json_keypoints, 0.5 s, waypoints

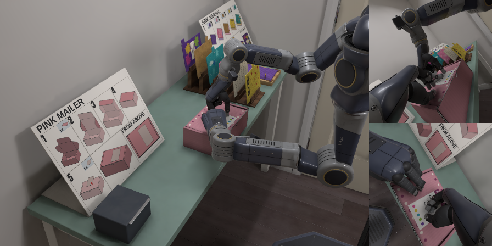R 493 -13 98, -35 -12 -93, 83 41 -37, 5, tips 15 36 124, 24 56 125, 6 56 125, -10 40 66, -21 39 59. L 483 70 98, 36 -55 -75, -41 63 -66, 5, tips 16 -39 123, 23 -59 126, 6 -59 126, -10 -40 66, -21 -39 59. Base. Camera 75 1045 815, 40 -73 -56, -88 -48 -1
{"right": {"points": [534.6, 1.6, 209.6, 482.2, -17.9, 102.7, 503.0, -7.6, 93.6], "thumb": [15.2, 36.2, 124.5], "index": [23.7, 56.0, 124.8], "middle": [6.2, 56.3, 124.7], "ring": [-9.9, 40.1, 66.1], "little": [-21.3, 39.2, 59.2]}, "left": {"points": [440.2, 136.0, 187.9, 477.9, 77.6, 89.3, 488.3, 61.6, 106.0], "thumb": [15.8, -38.5, 122.9], "index": [23.3, -58.7, 125.6], "middle": [6.4, -59.2, 125.5], "ring": [-9.8, -40.1, 66.0], "little": [-21.0, -39.5, 59.2]}, "base": [0.0, 0.0, 0.000]}

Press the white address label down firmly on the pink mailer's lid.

{"right": {"points": [507.6, -13.5, 205.1, 454.3, -33.2, 98.5, 477.2, -21.9, 88.5], "thumb": [15.0, 36.7, 124.3], "index": [23.4, 59.0, 126.5], "middle": [6.3, 57.9, 126.0], "ring": [-10.0, 40.2, 66.5], "little": [-21.1, 39.2, 59.3]}, "left": {"points": [440.5, 135.3, 175.9, 469.7, 90.0, 64.3, 495.3, 50.5, 104.1], "thumb": [12.8, -2.2, 125.8], "index": [23.4, -58.0, 125.5], "middle": [6.4, -59.3, 125.6], "ring": [-9.8, -40.2, 66.2], "little": [-21.3, -39.4, 59.2]}}
